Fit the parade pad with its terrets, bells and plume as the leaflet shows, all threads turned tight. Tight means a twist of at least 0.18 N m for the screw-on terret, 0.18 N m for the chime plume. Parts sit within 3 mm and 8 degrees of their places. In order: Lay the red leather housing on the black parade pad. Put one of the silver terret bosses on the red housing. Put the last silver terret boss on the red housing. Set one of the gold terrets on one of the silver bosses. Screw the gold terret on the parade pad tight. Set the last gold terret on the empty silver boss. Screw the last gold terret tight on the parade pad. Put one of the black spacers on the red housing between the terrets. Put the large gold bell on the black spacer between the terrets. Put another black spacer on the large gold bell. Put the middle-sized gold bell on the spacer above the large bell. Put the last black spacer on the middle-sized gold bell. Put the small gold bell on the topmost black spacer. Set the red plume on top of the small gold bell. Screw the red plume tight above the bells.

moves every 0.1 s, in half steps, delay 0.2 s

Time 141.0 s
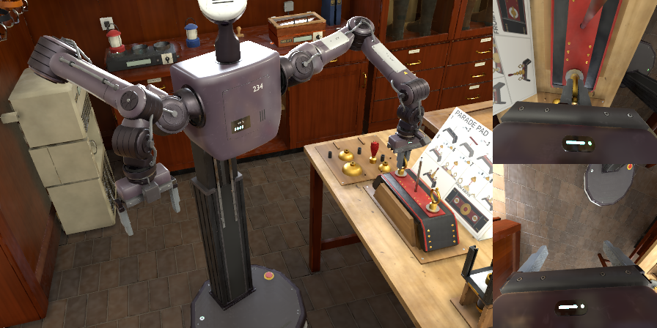C535 R433670441500600500580500559110e380588494 L620733568500600500403500474008e584628622

L497496500500524500500
L499498501500498500500
hold
hold
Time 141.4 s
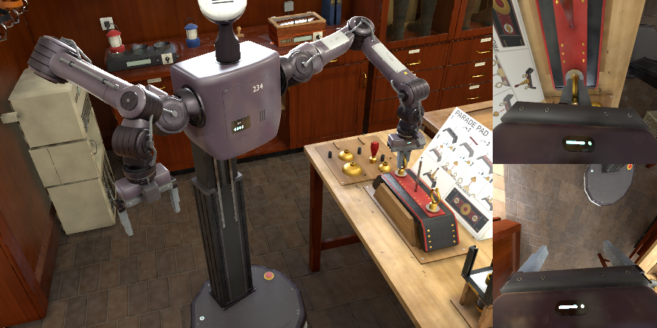C535 R433670441500600500580500559110e380588494 L620733568500600500400500491009e584628622

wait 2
L499498501500498500521
hold
L499498501500500500500
hold
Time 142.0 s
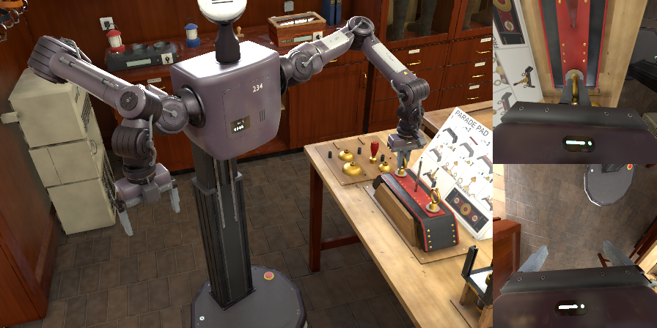C535 R433670441500600500580500559110e380588494 L620733568500600500401500487008e584628622

hold
hold
hold
hold
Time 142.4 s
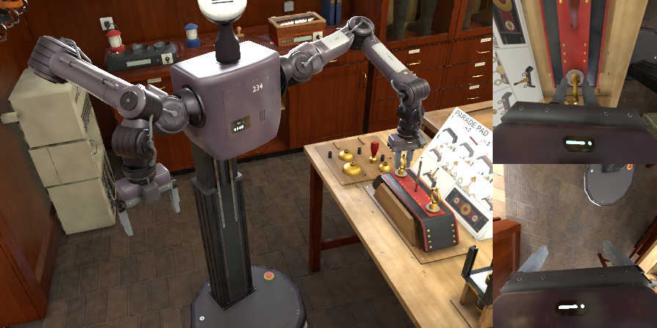C535 R433670441500600500580500559110e380588494 L620733568500600500401500487029e584628622

L496498502500500500470
hold
L497500500
hold
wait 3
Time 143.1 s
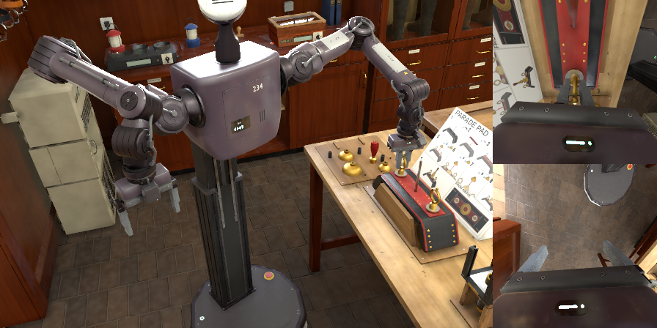C535 R433670441500600500580500559110e380588494 L620733568500600500401500487011e585628622

hold
L499498501500504500500
L499498501500516500500
L499498501500526500500
L499498501500496500500
L499498501500486500500
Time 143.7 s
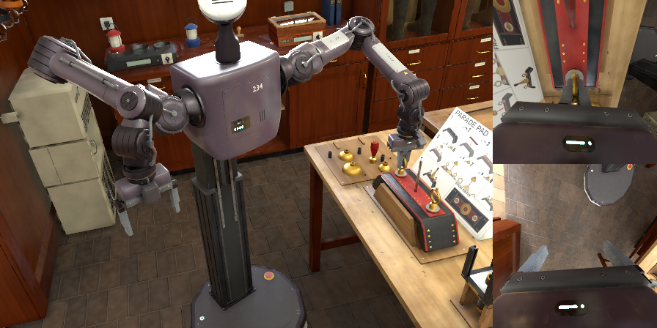C535 R433670441500600500580500559110e380588494 L620733568500600500400500491009e585628622

hold
hold
hold
L499498501500500500521
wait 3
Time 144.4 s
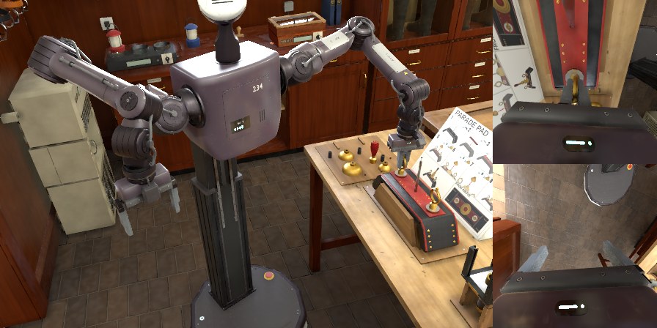C535 R433670441500600500580500559110e380588494 L620733568500600500401500490008e585628622

hold
hold
hold
hold
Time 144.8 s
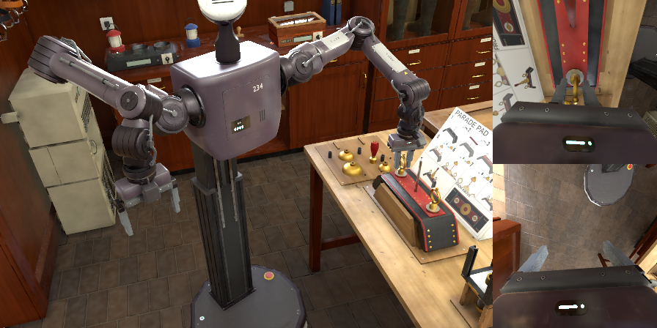C535 R433670441500600500580500559110e380588494 L620733568500600501401500490029e585628622

L497498500500500500534
hold
hold
hold
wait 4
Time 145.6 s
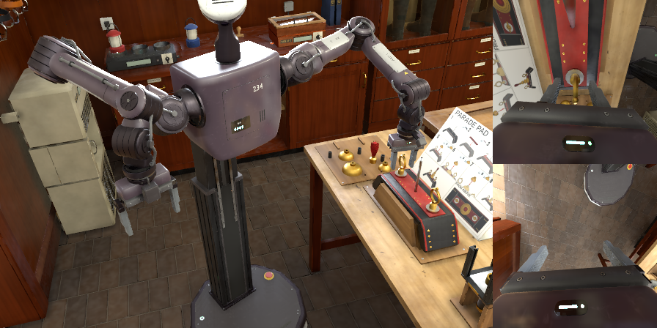C535 R433670441500600500580500559110e380588494 L620733568500600500401500490062e585628622

L497500500500488500500
L497500500499462499500
L499498501499434499500
L497498503500414500500
